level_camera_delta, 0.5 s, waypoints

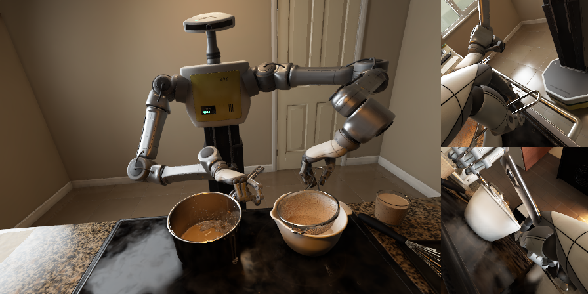R 40 426 525, 19 76 -62, 51 -62 -59, 0, tips 27 91 114, 24 100 114, 6 50 64, -13 44 69. L 260 377 580, 2 100 3, 91 0 -43, 4, tips 16 -38 134, 25 -59 136, 6 -56 135, -11 -64 131. Camera 474, -4 38 92, 100 10 0

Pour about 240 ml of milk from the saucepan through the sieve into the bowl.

R500498500499500502500t502505496i501481494m500502497r500502497 L500500500500500500496t498496498i499504499m500500500r500500500
